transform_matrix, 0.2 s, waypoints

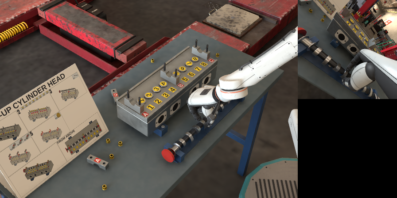R 548 9 40, -19 -10 -98, 78 -62 -9, 4, tips 21 48 176, 23 83 178, 10 64 89, -14 60 80, -31 59 73. Base. Camera 691 1104 1178, 5 -73 -68, -100 -7 0
matrix: 0.595 0.781 -0.188 0.548 0.781 -0.617 -0.096 0.009 -0.191 -0.090 -0.978 0.040; gripper: 0.004; thumb: 0.021 0.048 0.176; index: 0.023 0.083 0.178; middle: 0.010 0.064 0.089; ring: -0.014 0.060 0.080; little: -0.031 0.059 0.073
base: 0.000 0.000 0.000

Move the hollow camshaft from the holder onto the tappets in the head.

matrix: 0.586 0.788 -0.189 0.548 0.786 -0.609 -0.105 0.009 -0.198 -0.087 -0.976 0.061; gripper: 0.000; thumb: 0.023 0.066 0.170; index: 0.026 0.062 0.170; middle: 0.009 0.064 0.089; ring: -0.014 0.062 0.079
base: 0.000 0.001 0.000
